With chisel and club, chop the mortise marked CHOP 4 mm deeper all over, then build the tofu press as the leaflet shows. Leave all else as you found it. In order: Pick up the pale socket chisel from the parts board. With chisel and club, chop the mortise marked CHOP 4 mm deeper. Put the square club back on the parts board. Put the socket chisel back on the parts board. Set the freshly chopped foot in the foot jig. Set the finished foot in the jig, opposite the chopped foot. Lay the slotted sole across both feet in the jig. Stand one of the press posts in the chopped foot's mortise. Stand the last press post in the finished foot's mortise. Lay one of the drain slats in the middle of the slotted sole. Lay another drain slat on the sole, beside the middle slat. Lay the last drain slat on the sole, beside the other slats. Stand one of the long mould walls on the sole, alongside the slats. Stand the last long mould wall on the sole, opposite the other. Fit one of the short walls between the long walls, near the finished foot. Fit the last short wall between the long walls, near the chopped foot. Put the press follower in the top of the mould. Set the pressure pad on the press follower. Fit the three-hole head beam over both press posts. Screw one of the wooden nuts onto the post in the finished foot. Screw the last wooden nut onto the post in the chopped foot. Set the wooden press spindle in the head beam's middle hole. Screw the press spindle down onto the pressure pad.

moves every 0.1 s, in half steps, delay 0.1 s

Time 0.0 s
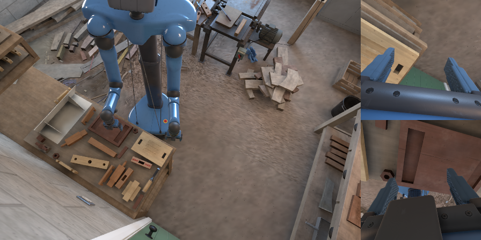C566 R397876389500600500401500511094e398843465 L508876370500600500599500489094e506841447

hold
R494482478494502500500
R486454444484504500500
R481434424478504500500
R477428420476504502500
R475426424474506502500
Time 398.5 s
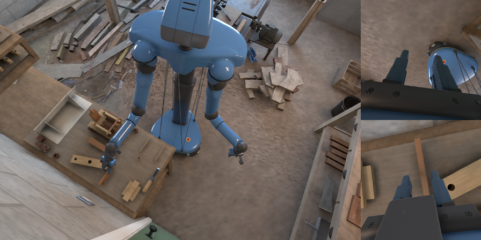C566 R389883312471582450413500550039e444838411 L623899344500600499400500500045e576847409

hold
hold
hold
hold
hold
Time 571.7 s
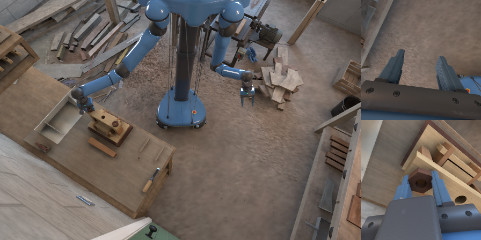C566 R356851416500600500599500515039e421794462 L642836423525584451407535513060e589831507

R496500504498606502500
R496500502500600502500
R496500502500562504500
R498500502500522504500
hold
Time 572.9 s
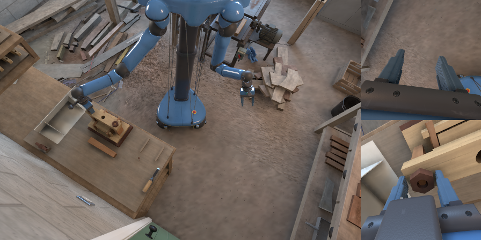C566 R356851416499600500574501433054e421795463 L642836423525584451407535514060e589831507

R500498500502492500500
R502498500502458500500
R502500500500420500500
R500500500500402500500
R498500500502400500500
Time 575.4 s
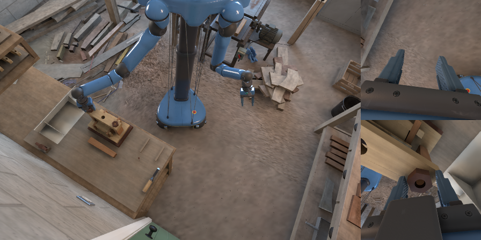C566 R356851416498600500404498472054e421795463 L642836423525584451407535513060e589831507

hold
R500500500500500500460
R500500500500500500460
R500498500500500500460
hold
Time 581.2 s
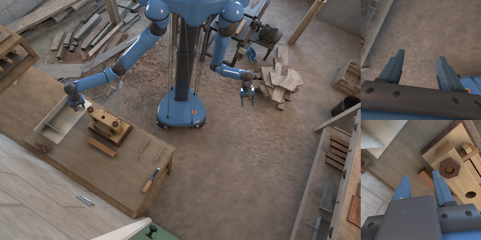C566 R343838411486599491587516547043e417788461 L642836423525584451407535513060e589831507

B500498500
B500495501
B499490504
B499485506
R496502500 B499479507
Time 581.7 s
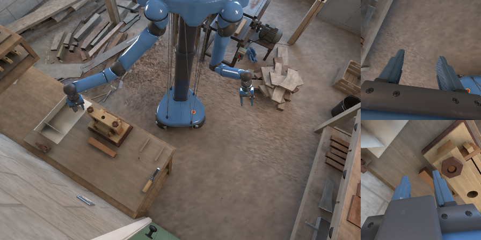C566 R342838409486599491587517547043e415788461 L641836424525584451407535513060e587831507

B498474509
B498470511
B498466512
B498462513
B497458515
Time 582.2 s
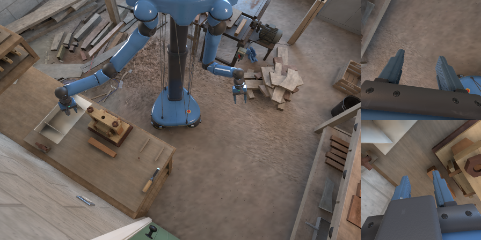C566 R328838401487599490585516551043e399788456 L626836429527584453407535509060e569831510

B498455516
B498452517
B497450518
B497449519
B497448519
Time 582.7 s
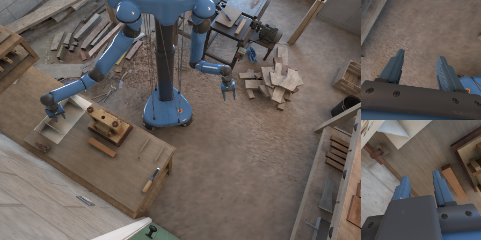C566 R312838390487599490581516556043e382788449 L608836435530584454407535503060e549831512

B497447519
B497448518
B498449518
B497449518
B497450518
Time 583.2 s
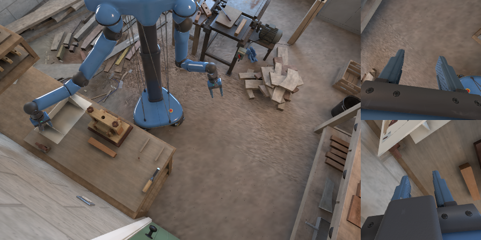C566 R292838373488599489577516562043e355788436 L583836442534584457407535496060e515831514

B497453517
B498456516
B498459515
B498463513
B498467512
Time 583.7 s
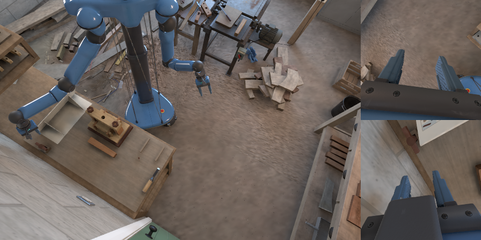C566 R278839359489599488573516566043e337788426 L564836445536584459407536490060e492831513

B498471511
B498475509
B499480506
B499486505
B499491504
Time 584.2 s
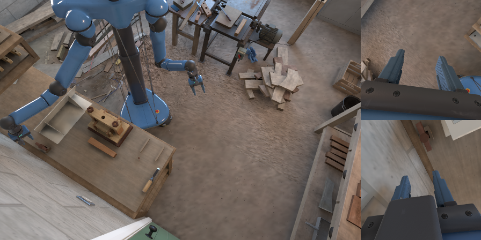C566 R270839352489599488571516568043e328788421 L554836446538584460407536488060e482831512

hold
hold
hold
hold
hold
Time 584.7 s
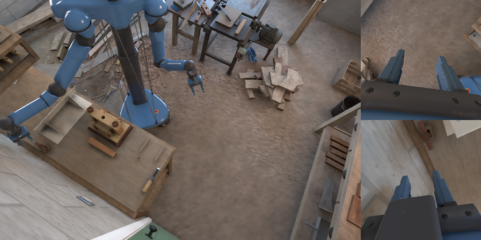C566 R271838351489599488571516569043e327788420 L554836447537584460407535487060e479831512

hold
hold
hold
hold
R496508500506490498500
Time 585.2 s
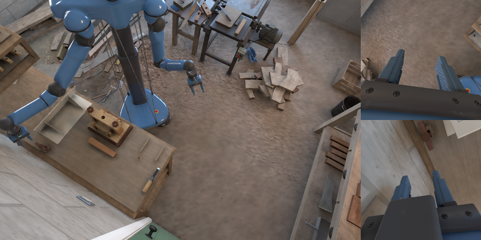C566 R270839351489599488571516569043e327788420 L554836447538584460407535487060e479831512

R490518500510480494500
R488522504512476492500
R494522510512476492500
R500520516512476492500
R504516518510478492500
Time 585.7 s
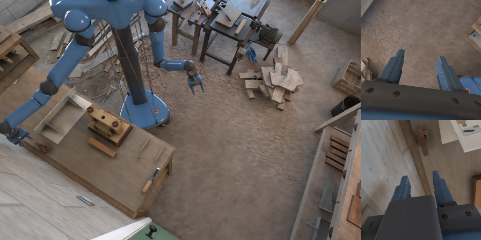C566 R268844353497600496557505582043e322776416 L554836447538584460407535487060e479831512

R504506512506488496500
R504500506502496498500
hold
hold
hold
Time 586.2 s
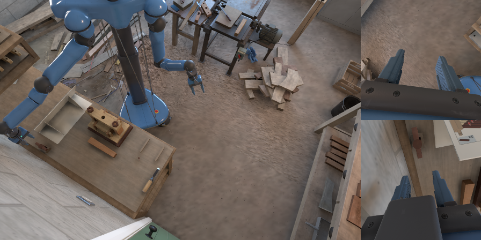C566 R269845355500600500550500587043e319767414 L554836447538584460407535487060e479831512

R500506500e500510500 L500506500e500508500
R500520500e500522500 L500520500e500520500
R500534500e500532500 L500534500e500534500
R500544498e498532498 L500546500e498540502
R500554498e498534498 L500554500e494544504
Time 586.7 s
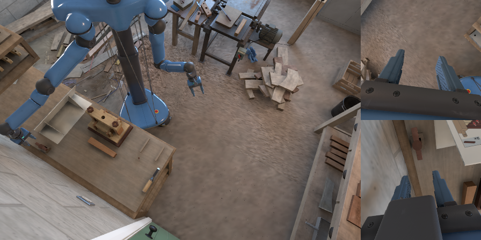C566 R269851355500600500550500586043e319772414 L554842447538584460407535487060e479835512

R500552500e500540498 L500552500e496544504
R498544500e500544500 L500544500e500544500
R498540500e500544500 L500540502e500544500
R500542500e500544500 L500542502e500544500
R500544500e500544500 L500546500e498544500
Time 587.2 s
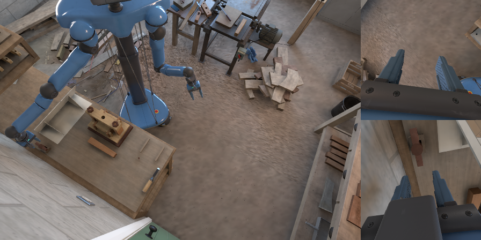C566 R269866355500600500550500586043e319785414 L554857447538584460407535487060e479850513

R500544498e500546500 L500544500e500544500
R498544498e500546500 L500544500e500544500
R500540500e502548500 L500538500e502544498
R500528500e502552502 L500526500e506540494
L500512500
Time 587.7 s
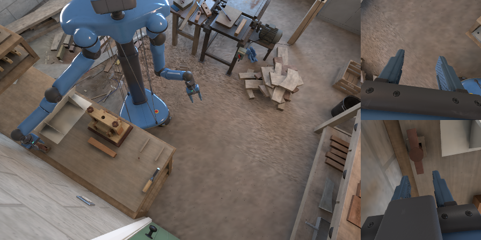C566 R269877355500600500550500586043e319798414 L554867447538584460407536487060e479862512

hold
L502500502
hold
hold
R498492498
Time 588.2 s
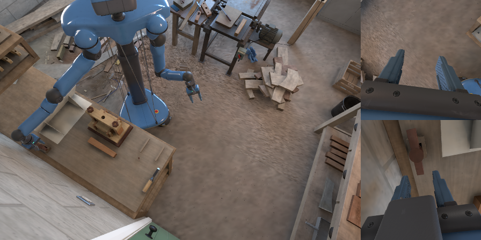C566 R269877355500600500550500586043e319798414 L554868447538584460407535487060e479862512

R496484496e502500502
R496478496e502500502 L500500500
R496480498e502492500
R498486498e502490500
R500496500
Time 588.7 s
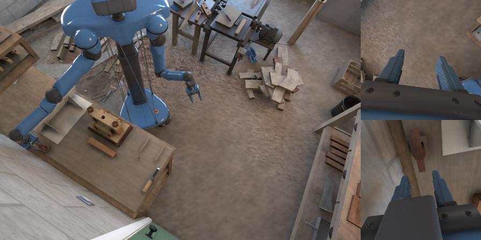C566 R268872354500600500550500586043e319797413 L554868447538584460407535487060e479862512

hold
hold
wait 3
R502500500
hold
hold
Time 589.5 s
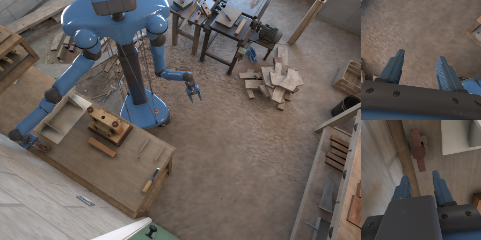C566 R268872354500600500550500586043e319796413 L554868447538584460407535487060e479862512

hold
R500504502e504518502 L500504500
R500516502e504530502 L500516500e500516500
R500532500e502536500 L500530500e500532500
R498542498e500534498 L500544500e498540502
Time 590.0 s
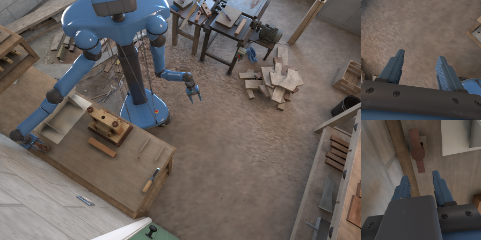C566 R269875354500600500550500586043e319799414 L554870447538584460407535487060e479864512

R498552498e498528496 L500552500e494542504
R500552500e498532498 L500552500e496542504
R500544500e500540500 L500546500e498542502
R500540500e502544500 L500540500e500542500
R500540500e500544500 L500540502e500542500
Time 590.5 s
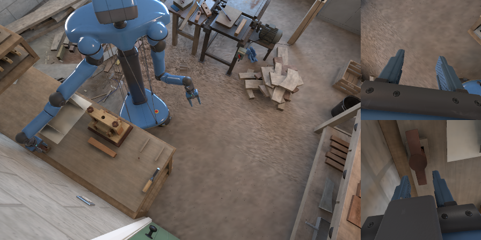C566 R269889354500600500550500586043e319811413 L554885447538584460407535487060e479878513

R500536500e502550502 L500534500e504542498
R498522498e504548502 L500520500e506534494
Re502526502 Le504514496
R500498500
hold
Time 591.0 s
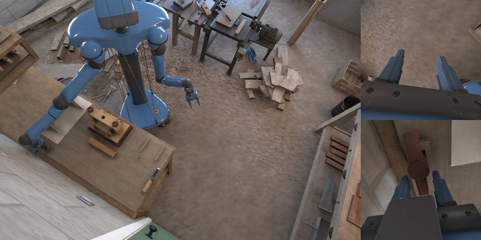C566 R268895353500600500550500586043e319819413 L554890447538584460407535487060e480885512

hold
L500502500
R500502500500500500460
R500500500500500500460
R500500502500500500460
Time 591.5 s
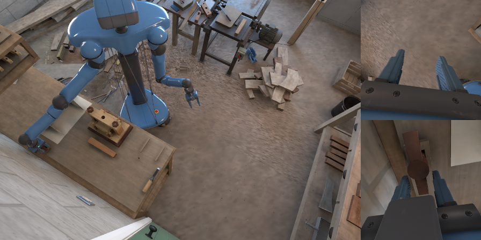C566 R268895354500600500550500586043e319819413 L554890447538584460407535487060e480885512

hold
R500500500
R500498500500500500472
hold
R500500500
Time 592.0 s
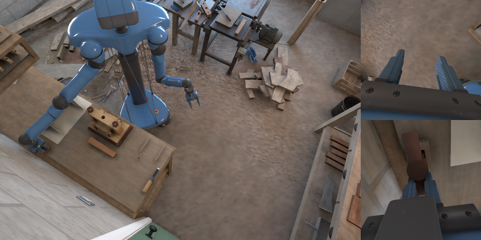C566 R268895354500600500550500586017e319819413 L554890447538584460407535487060e480885512

hold
hold
hold
R500492500e502502502 L500492500e500490500
R500478500e502488502 L500478500e500476500
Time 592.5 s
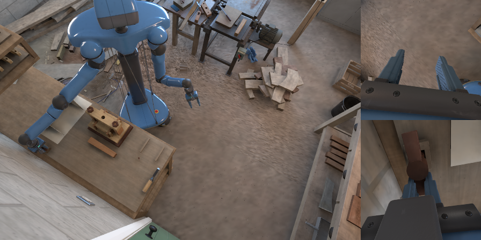C566 R268894354500600500550500586017e319819413 L554889447538584460407535487060e480884512

R500462500e502474502 L500462502e500464500
R500448502e504476504 L500452502e504460496
R500450502e504476504 L502452500e504460496
R502458502e502468502 L502458500e502460498
R500460500e502460500 L500460500e500460500
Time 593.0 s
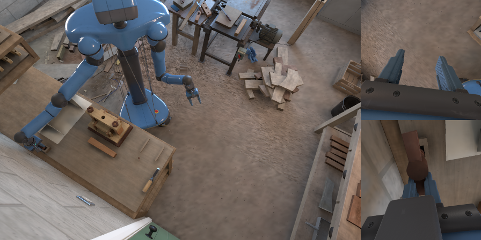C566 R268883354500600500550500586017e320814414 L554878447538584460407535487060e480876511

R500460498e500458498 L500462500e498460500
R500462500e500460500 L500462502e498460502
R500462500e500458498 L500464502e496460502
R500472500e498446496 L500474500e492460506
R500486500e498462496 L500488500e494476504
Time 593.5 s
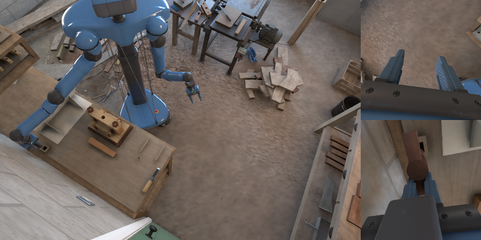C566 R268872354500600500550500586017e319799414 L554868447538584460407535487060e480863512

hold
hold
hold
hold
hold
R500490502e500494500 L500492502e500492500
